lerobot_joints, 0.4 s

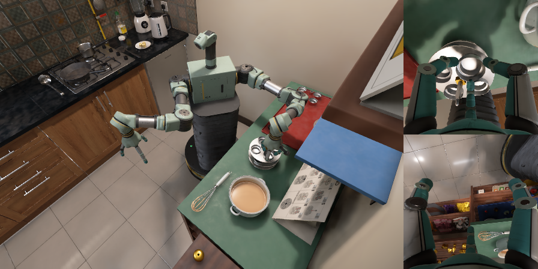R joints 98 -4 74 94 31 134 -52, 427 -485 188, 0 0 -100, 0 100 0, 142, tips 0 -82 147, 71 41 147, -71 41 147. L joints 90 35 -76 88 -138 130 -33, 549 205 122, 0 0 -100, 78 -62 0, 53, tips 0 34 146, 30 -17 146, -30 -18 146. Torso joints 245. Base. Camera 1110 -201 1069, -63 6 -77, 17 98 -6
{"right_j1.pos": 97.7, "right_j2.pos": -4.3, "right_j3.pos": 74.2, "right_j4.pos": 94.2, "right_j5.pos": 31.3, "right_j6.pos": 133.9, "right_j7.pos": -51.8, "right_grip.pos": 100, "right_thumb_x.pos": 0.0, "right_thumb_y.pos": -81.8, "right_thumb_z.pos": 146.7, "right_index_x.pos": 70.7, "right_index_y.pos": 40.8, "right_index_z.pos": 146.7, "right_middle_x.pos": -70.7, "right_middle_y.pos": 40.8, "right_middle_z.pos": 146.7, "left_j1.pos": 89.9, "left_j2.pos": 35.0, "left_j3.pos": -76.2, "left_j4.pos": 88.0, "left_j5.pos": -138.2, "left_j6.pos": 130.1, "left_j7.pos": -32.6, "left_grip.pos": 37, "left_thumb_x.pos": 0.0, "left_thumb_y.pos": 34.2, "left_thumb_z.pos": 146.1, "left_index_x.pos": 30.0, "left_index_y.pos": -16.7, "left_index_z.pos": 146.3, "left_middle_x.pos": -29.9, "left_middle_y.pos": -17.5, "left_middle_z.pos": 145.9, "t1.pos": 244.6, "forward.pos": 0.0, "left.pos": 0.0, "turn_left.pos": 0.0}

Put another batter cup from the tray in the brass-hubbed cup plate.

{"right_j1.pos": 97.8, "right_j2.pos": -4.3, "right_j3.pos": 74.2, "right_j4.pos": 94.3, "right_j5.pos": 31.3, "right_j6.pos": 133.9, "right_j7.pos": -51.8, "right_grip.pos": 100, "right_thumb_x.pos": 0.0, "right_thumb_y.pos": -81.8, "right_thumb_z.pos": 146.7, "right_index_x.pos": 70.7, "right_index_y.pos": 40.8, "right_index_z.pos": 146.8, "right_middle_x.pos": -70.7, "right_middle_y.pos": 40.8, "right_middle_z.pos": 146.8, "left_j1.pos": 88.1, "left_j2.pos": 35.2, "left_j3.pos": -76.1, "left_j4.pos": 88.4, "left_j5.pos": -138.5, "left_j6.pos": 128.6, "left_j7.pos": -31.6, "left_grip.pos": 26, "left_thumb_x.pos": 0.0, "left_thumb_y.pos": 27.0, "left_thumb_z.pos": 144.1, "left_index_x.pos": 20.1, "left_index_y.pos": -11.4, "left_index_z.pos": 143.3, "left_middle_x.pos": -20.6, "left_middle_y.pos": -12.3, "left_middle_z.pos": 143.0, "t1.pos": 244.6, "forward.pos": 0.1, "left.pos": -0.2, "turn_left.pos": 0.0}
